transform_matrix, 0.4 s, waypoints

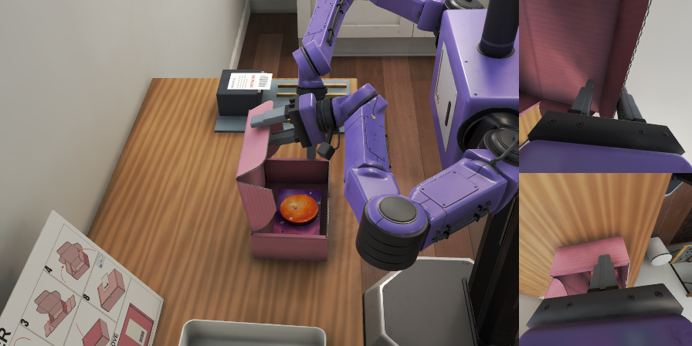R 408 6 82, 0 43 -90, -100 0 0, 0. L 503 115 235, 96 1 -28, 28 0 96, 42. Base. Camera 365 1026 980, 12 -72 -68, -99 -10 -7
right matrix: -0.004 -1.000 0.000 0.408 -0.902 0.004 0.432 0.006 -0.432 0.001 -0.902 0.082; gripper: 0.000
left matrix: -0.005 0.279 0.960 0.503 1.000 -0.001 0.006 0.115 0.003 0.960 -0.279 0.235; gripper: 0.042
base: 0.000 0.000 0.000

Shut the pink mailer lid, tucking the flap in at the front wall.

right matrix: -0.006 -1.000 -0.002 0.408 -0.906 0.004 0.423 0.006 -0.423 0.005 -0.906 0.077
left matrix: 0.003 0.792 0.610 0.488 1.000 -0.004 0.000 0.116 0.002 0.610 -0.792 0.288; gripper: 0.054
